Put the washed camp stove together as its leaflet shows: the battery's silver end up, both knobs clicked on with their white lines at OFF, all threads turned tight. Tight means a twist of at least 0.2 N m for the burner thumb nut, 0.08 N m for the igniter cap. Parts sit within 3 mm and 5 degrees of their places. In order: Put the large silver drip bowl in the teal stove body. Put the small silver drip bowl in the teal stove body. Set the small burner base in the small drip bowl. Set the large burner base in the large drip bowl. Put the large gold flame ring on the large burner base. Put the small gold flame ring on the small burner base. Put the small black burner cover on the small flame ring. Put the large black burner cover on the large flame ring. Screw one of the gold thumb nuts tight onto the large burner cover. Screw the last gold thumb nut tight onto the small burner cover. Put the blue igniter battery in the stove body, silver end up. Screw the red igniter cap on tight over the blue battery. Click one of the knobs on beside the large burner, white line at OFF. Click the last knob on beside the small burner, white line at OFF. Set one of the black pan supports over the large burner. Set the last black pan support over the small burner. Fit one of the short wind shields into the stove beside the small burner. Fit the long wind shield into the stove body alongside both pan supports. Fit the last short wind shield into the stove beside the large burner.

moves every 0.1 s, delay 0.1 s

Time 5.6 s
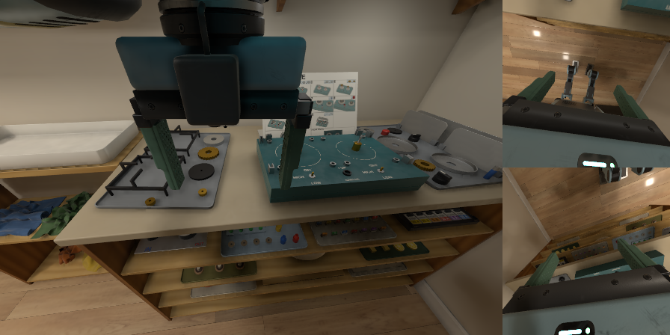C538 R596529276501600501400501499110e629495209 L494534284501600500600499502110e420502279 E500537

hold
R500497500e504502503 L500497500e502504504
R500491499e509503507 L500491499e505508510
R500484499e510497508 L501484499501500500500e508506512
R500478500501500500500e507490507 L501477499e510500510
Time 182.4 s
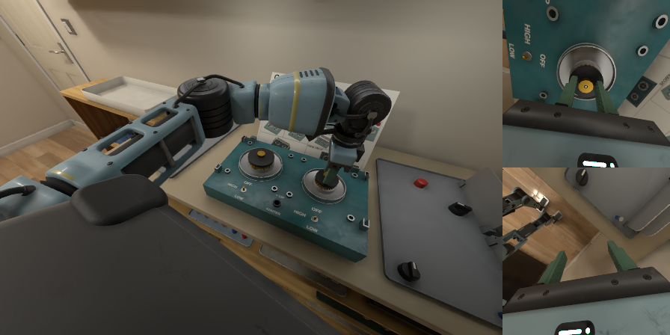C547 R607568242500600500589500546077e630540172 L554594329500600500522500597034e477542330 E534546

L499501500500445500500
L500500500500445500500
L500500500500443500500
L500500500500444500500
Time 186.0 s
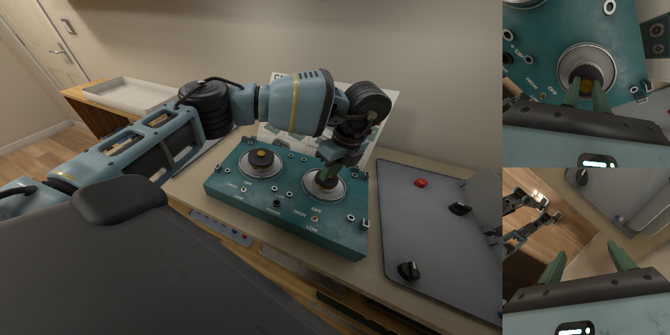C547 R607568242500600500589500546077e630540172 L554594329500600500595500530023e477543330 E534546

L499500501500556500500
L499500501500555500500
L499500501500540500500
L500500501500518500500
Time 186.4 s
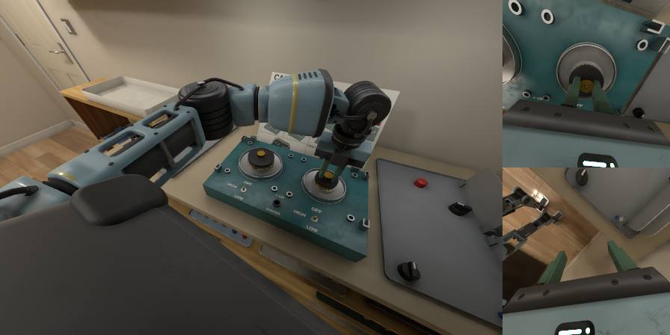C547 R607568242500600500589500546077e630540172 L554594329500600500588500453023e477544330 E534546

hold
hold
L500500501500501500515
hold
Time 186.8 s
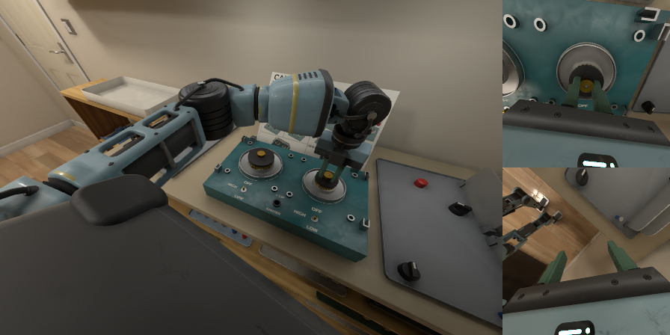C547 R607568242500600500589500546077e630540172 L554594329500600500584500446023e477544330 E534546

hold
hold
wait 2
L499486500
L496473500
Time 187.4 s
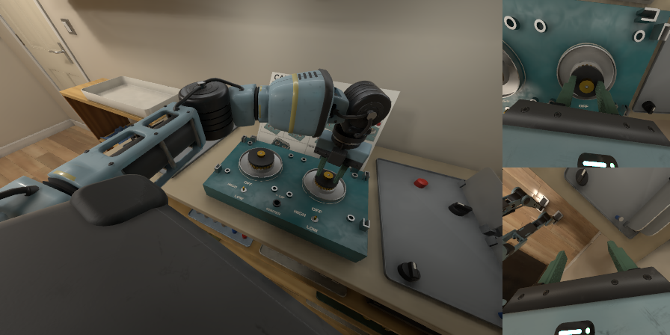C547 R607568242500600500589500546077e630540172 L554594329500600500584500445038e477544330 E534546

L480471500e481482507
L462478501
L451484502
L447489502
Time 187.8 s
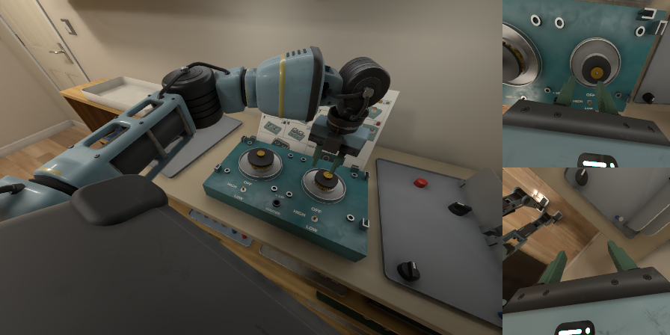C547 R607568242500600500589500546077e630540172 L546583329501600500584500445038e469538333 E534546

L446491502
L446490501
L446490501
L446490502
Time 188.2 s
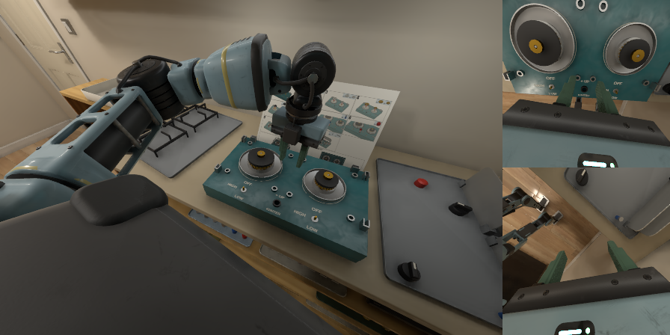C547 R607568242500600500589500546077e630540172 L522578330501600500584499445038e446537337 E534546

L446490502e449496495
L447489501
L447489502
L446491502
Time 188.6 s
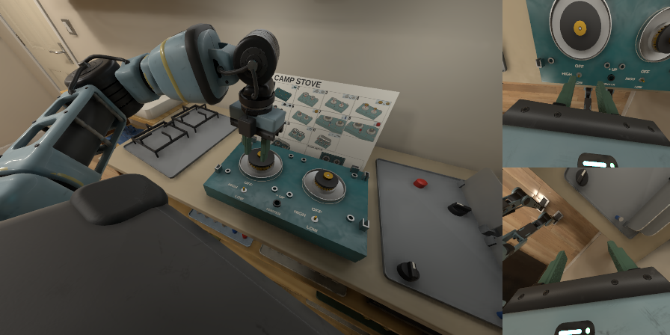C547 R607569242500600500589500546077e630540172 L499574331501600501584499445038e424537335 E534546

L447489502
L449489501
L460492501
L471494501
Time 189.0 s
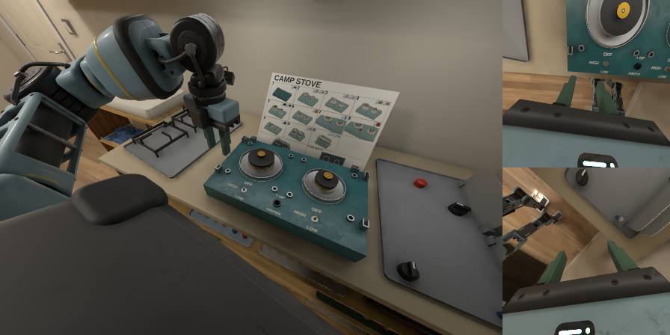C547 R607569242500600500589500546077e630540172 L476570331501600500584499445038e403538327 E534546

L485497500
hold
hold
hold
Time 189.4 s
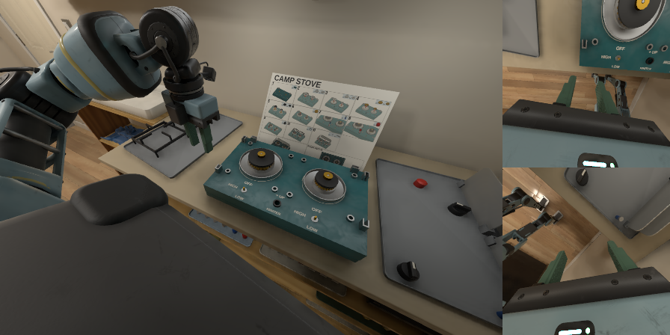C547 R607569242500600500589500546077e630540172 L468568331501600500583500445038e396539323 E534546

hold
E491500
E468500
E435500
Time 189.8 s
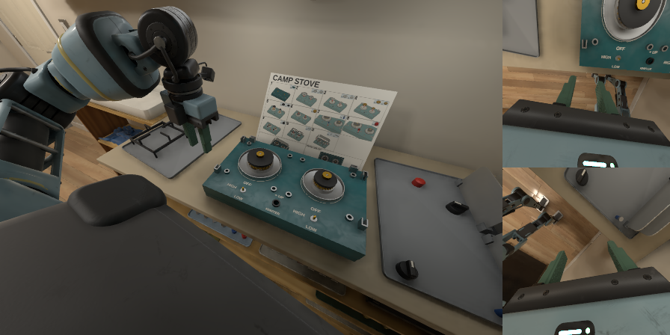C547 R607569244500600500588500548077e631540175 L466568330500600500585500447038e394539321 E532546

E407500
E394500
E401500
E428500
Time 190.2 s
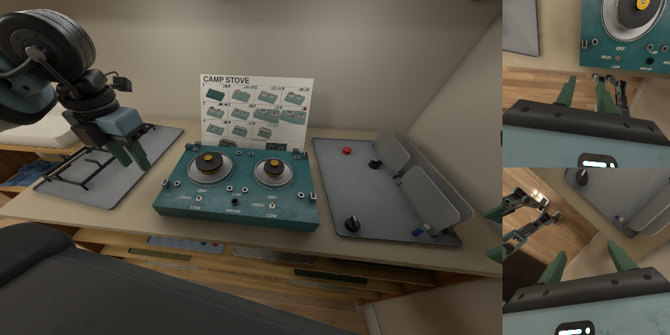C547 R593569283500600500563500577077e642540228 L431568310500600500598500483038e367539274 E510546

hold
hold
hold
hold
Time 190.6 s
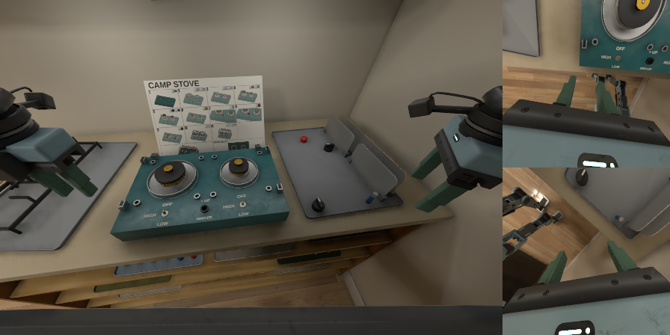C547 R582569300500600500548500588077e640540255 L417568295500600500600500501038e361539248 E499546

hold
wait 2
R505508510500500500460
R510516521500500500460
R514524530500500500460 L500500501
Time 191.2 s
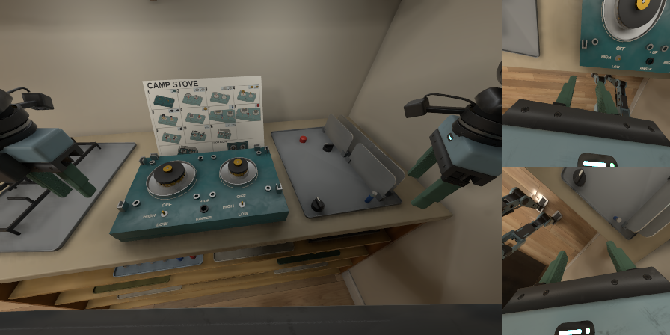C547 R583571303500600500548500588067e640541255 L417568295500600500600500502038e361539248 E499546

R516528536500501500469
R518531538
R518531537501500500500
R514534529
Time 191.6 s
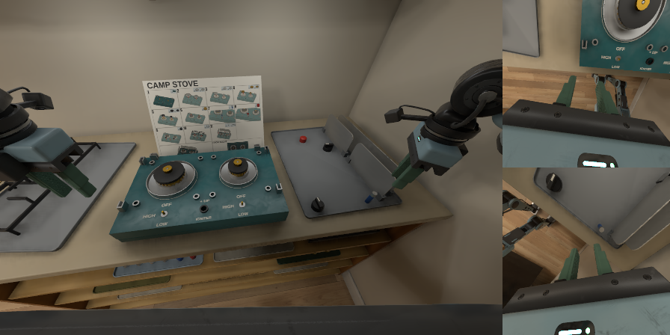C547 R590584318500600499548501588029e638545259 L416568295500600500600500502038e361539248 E499546

R509537520
R504534510501501500500
R501526503
R500514500
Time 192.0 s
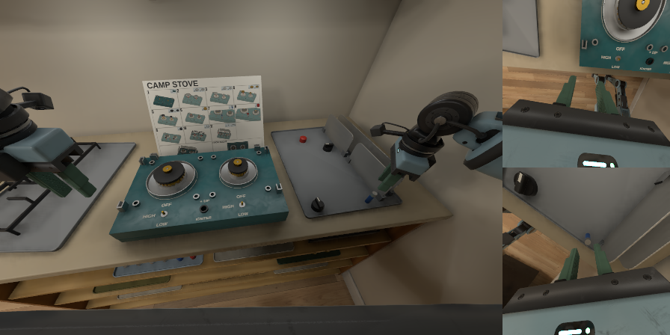C547 R593599325500600500549500587029e636550261 L416568295500600500600500502038e361539248 E499546

hold
hold
hold
hold
R501510501
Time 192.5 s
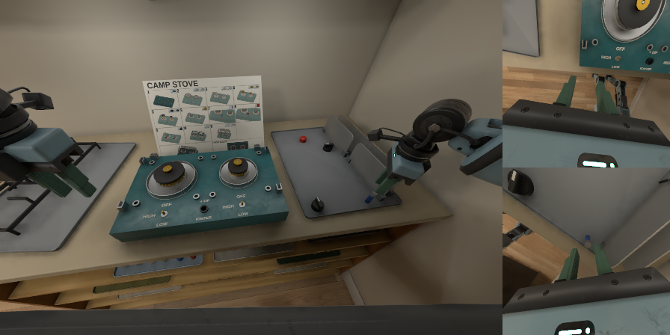C547 R593601325500600500549500587029e637551261 L416568295500600500600500502038e361539248 E499546

R503519501
R503520500499499500500
R501516500
R499509500
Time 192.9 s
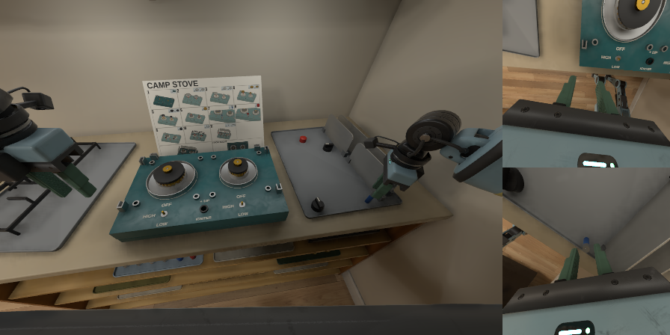C547 R594608326500600499548500588029e637553261 L416568295500600500600500502038e361539248 E499546

hold
hold
R500500500500501500472
hold
R500500500500500500500
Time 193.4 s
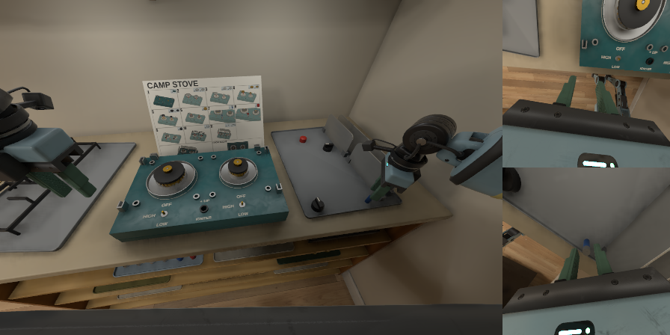C547 R594609326500600500548500588026e637554261 L416568295500600500600500502038e361539248 E499546

hold
hold
hold
R500492500
R500482500
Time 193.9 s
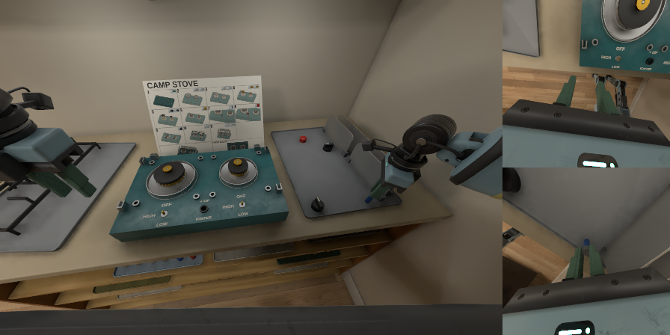C547 R594610326500600500548500588012e637554261 L416568295500600500600500502038e361539248 E499546

R500469500e501488501
R500460500e500485502 Le500498500
R500453500e499485503
R500451500
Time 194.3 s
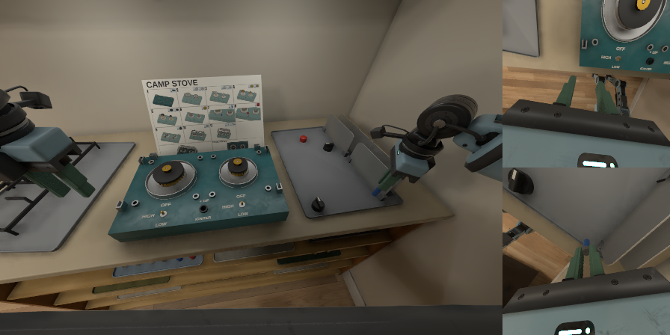C547 R594596325500600500548500587012e637549261 L416568295500600500600500502038e361538248 E499546

R500461500500499500500
R500471501
R500486500
hold
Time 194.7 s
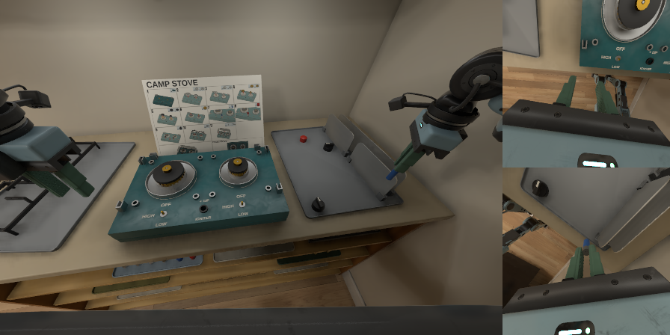C547 R594579325500600500548500588012e636543262 L416567295500600500600500502038e361538248 E499546

hold
B500500501
R500500500 B500499506
B499497516
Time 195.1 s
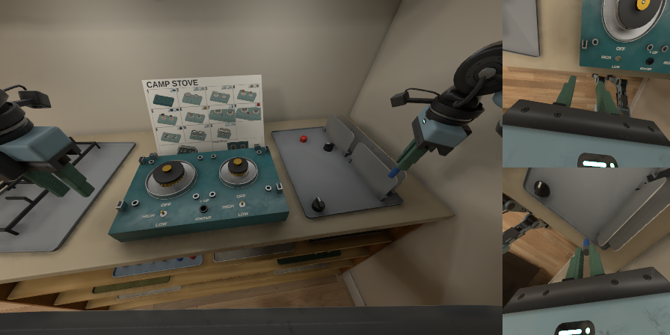C547 R594578325500600500548500588012e636543262 L416567295500600500600500502038e361538248 E499546

B499495528
B498492539
B498490549
B498489557
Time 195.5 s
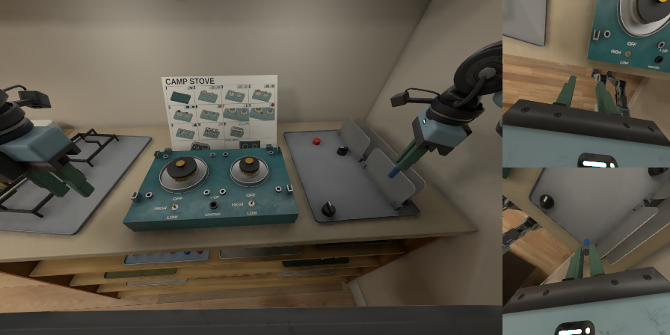C547 R594577325500600500548500588012e636543260 L416567295500600500600500502038e361538250 E499546

B498488564
B497487570
B497486574
B497486576
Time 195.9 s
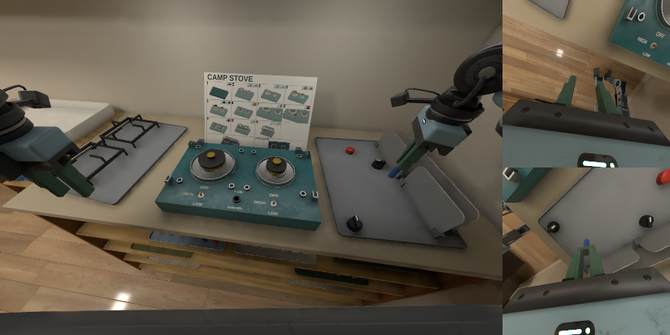C547 R594578325500600500548500588012e637543259 L416567295500600500600500502038e361538252 E499546

B497486576
B498486576
B498486573
B498487567
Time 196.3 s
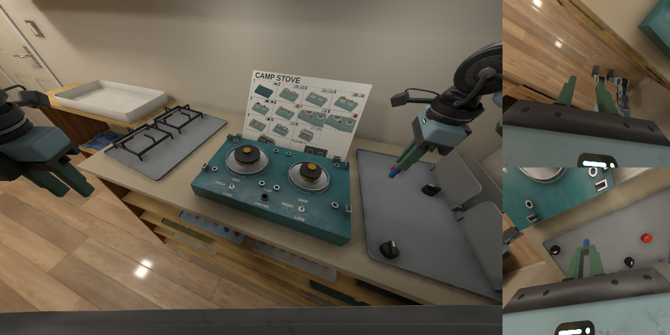C547 R594577325500600500548500588012e636543259 L416567295500600500600500502038e361538252 E499546

B497489560
B498490552
B498492544
B499494533
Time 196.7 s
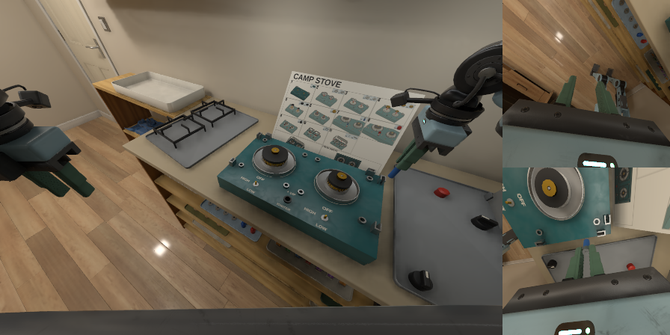C547 R594577325500600500548500588012e636543261 L416567295500600501600500502038e361538250 E499546

B499496522
B499498510
hold
hold
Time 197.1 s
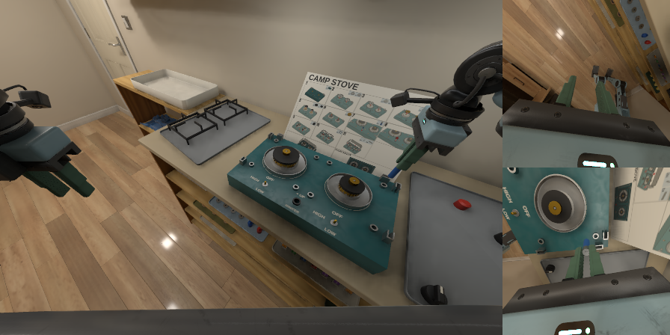C547 R594578325500600500548500588012e636543263 L416567295500600500600500502038e361538248 E499546

hold
hold
hold
R488499498
R475498496
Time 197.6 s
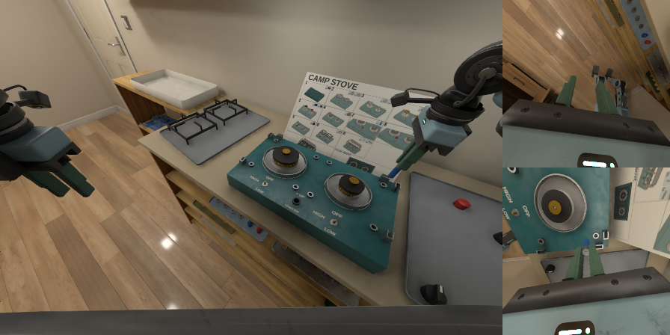C547 R594578325500600500548500588012e636543262 L416567295500600500600500502038e361538248 E499546

R463498494
R455498492
R452499492
R452501492
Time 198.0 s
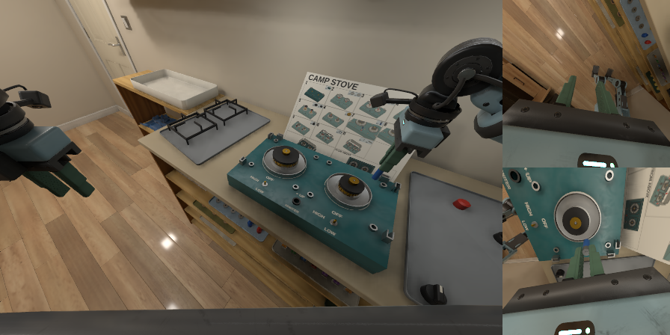C547 R579577322500600501548499588012e631543269 L416567295500600500600500502038e361538248 E499546

R452505492499500500500e480498524
R452509492e478497524
R453512492
R455515493
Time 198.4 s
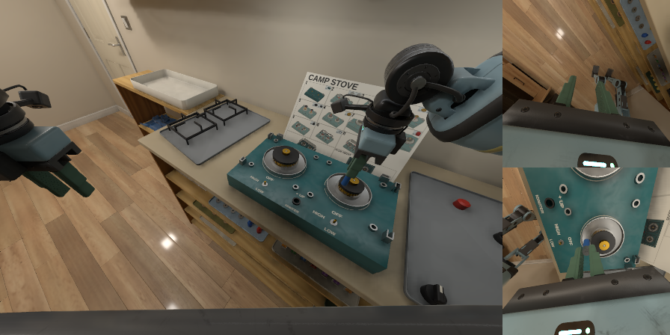C547 R557579319500600500548500588012e622542280 L416567295500600500600500502038e361538248 E499546

R455517493
R458517493
R467514495
R477510496
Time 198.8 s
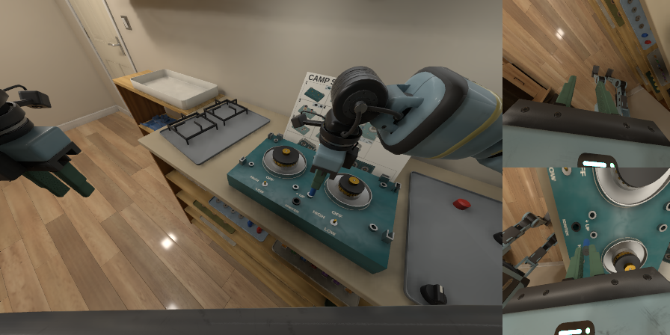C547 R538586315500600500548500588012e610544289 L416567295500600500600500502038e361538248 E499546

R489505498
hold
hold
R500499500
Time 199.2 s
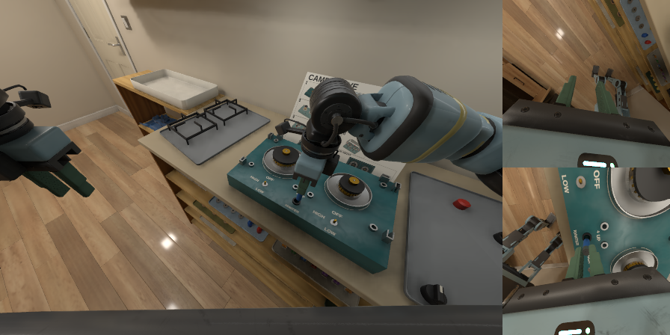C547 R532589314500600500548500588012e605546292 L416567295500600500600500502038e361538248 E499546

hold
hold
hold
R498506502500500499500
R497511503
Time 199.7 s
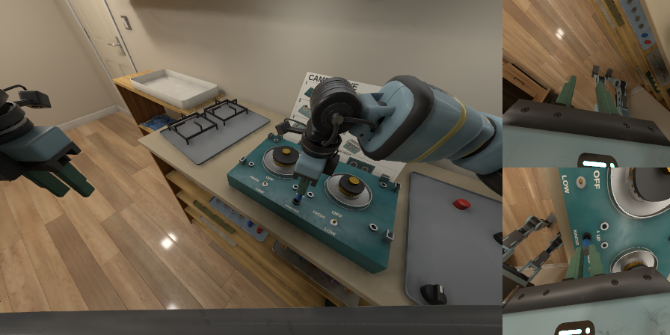C547 R531589314500600500548500588012e605546292 L416567295500600500600500502038e361538248 E499546

R498511502500500499500
R499509500
R500511500
R500514500
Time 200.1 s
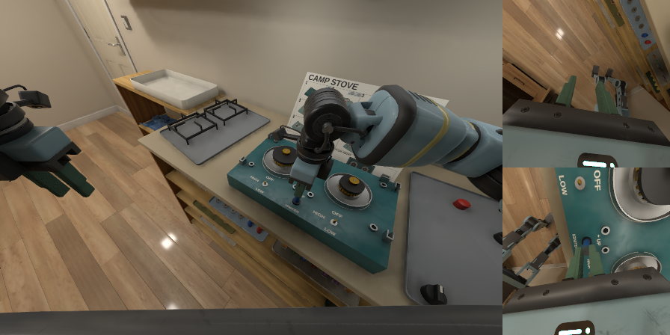C547 R531593315501600500548499588012e604548293 L416567295500600500600500502038e361538248 E499546

R500517500
R500517500
R500514500
R500510500
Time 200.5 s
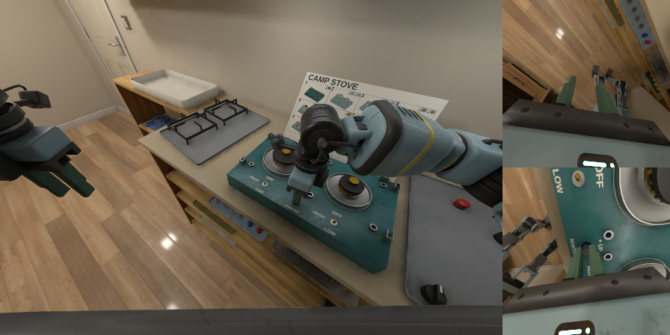C547 R531601315501600500548499588012e604551293 L416567295500600500600500502038e361538248 E499546

hold
hold
hold
R500500500500500500514
hold
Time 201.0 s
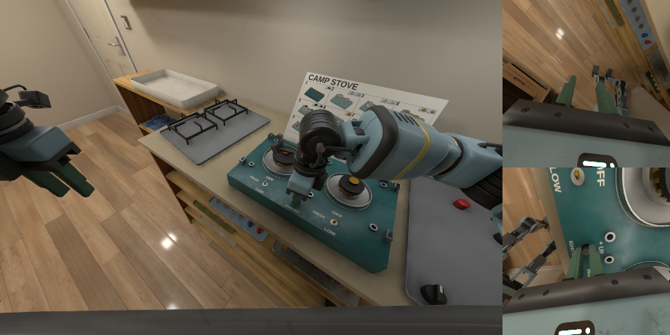C547 R531602315501600500548499588012e605553293 L416567295500600500600500502038e361538248 E499546

hold
hold
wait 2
E491500
E468500
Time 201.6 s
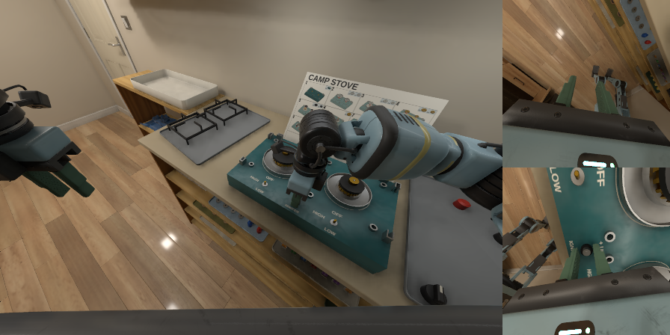C547 R531602315501600500548499588026e605553293 L416567295500600500600500502038e361538248 E499546

E435500
E403500
E382500
E376500
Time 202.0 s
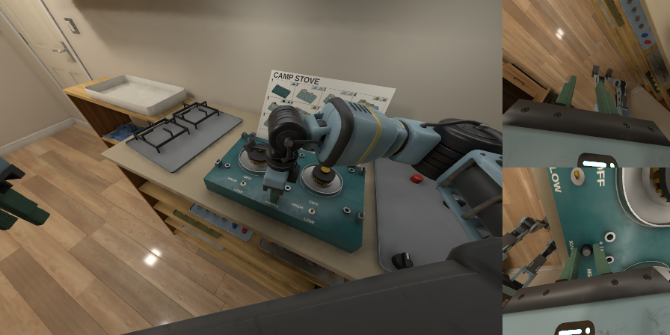C547 R511602319501600501527499596026e588553314 L404567274500600500597500524038e360538216 E486546

E389500
E418500
E453500
hold
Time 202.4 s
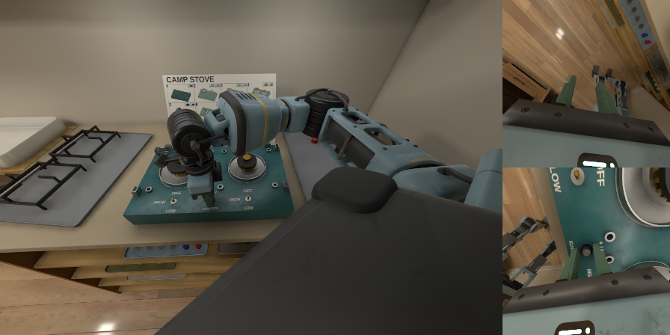C547 R467602314501600501478499598026e537553345 L394567223500600500574500567038e383538151 E458546

hold
hold
hold
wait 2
R501487501e501490501
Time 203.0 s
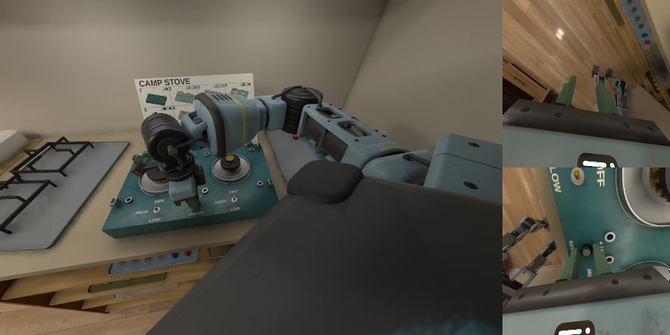C547 R461602311501600501471499596026e528553347 L395567215500600500569500572038e389538143 E454546

R504474505500499500519
R515472517500496500500
R527477529500493500500
R533482536500492500500
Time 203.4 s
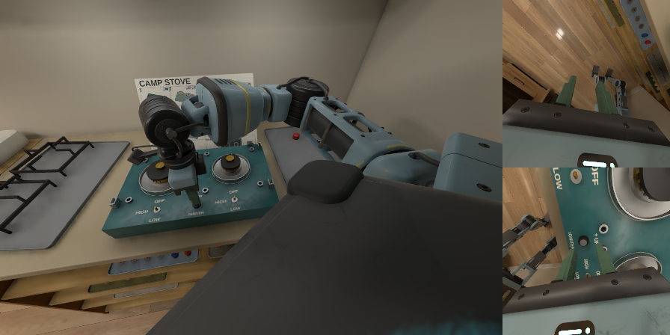C547 R464594314500600501469499595043e532548349 L395567215500600500569500572038e389538143 E454546

R535486538500491500500
R535490539499491500500
R535494539500491500500e547498499
R535499540500491500500e544498496
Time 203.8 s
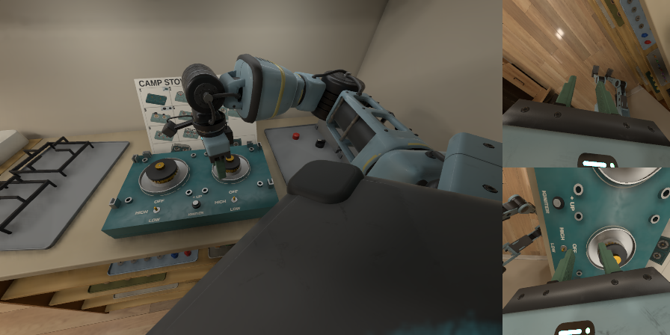C547 R478587331500600501456499590045e552546351 L395567215500600500569500572038e389538143 E454546

R534502539500491500500e541500494
R535505539500491500500
R535508539500491500500
R535509540500491501500
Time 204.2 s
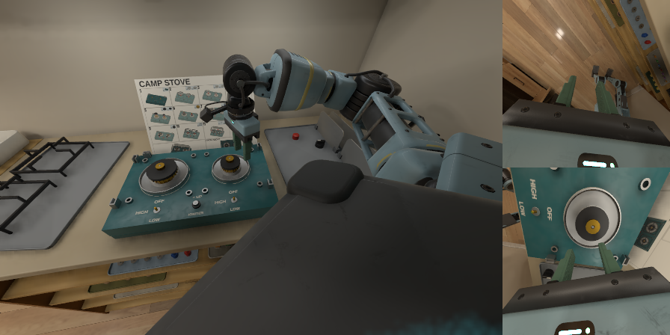C547 R494588349500600500444500583045e570546349 L394568215500600500569500572038e389538143 E454546

R535510539501491500500
R534511539501491500500
R533512539500491500500
R534513539500491500500
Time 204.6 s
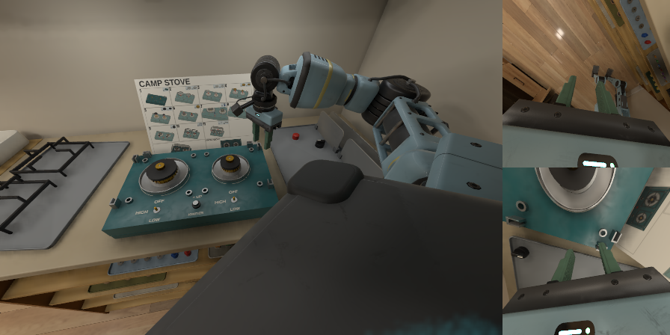C547 R509593367500600500433499575045e583548345 L394568215500600500569500572038e389538143 E454546

R535512539501491500500
R535512539501491500500
R534512538501491501500
R534512539501491500500
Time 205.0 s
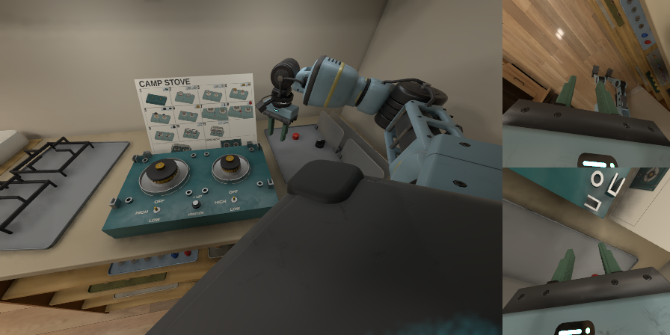C547 R525598384500600500424500565045e590548342 L394568215500600500569500572038e389538143 E454546

R535512540501490500500
R534512539501491500500
R532511537501492500500e492499505
R526509530501493500500
